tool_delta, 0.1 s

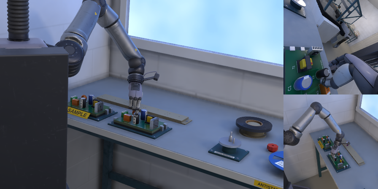R 21 644 1740, 0 100 1, -2 1 -100, 25, tips 12 14 104, 13 65 106, 5 37 61, -8 34 55. Base. Camera 715, 2 31 95, 100 -6 0

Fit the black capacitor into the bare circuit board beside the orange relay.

R474516454500500500501t500499500i500500500m500500500r500501501 B500500500
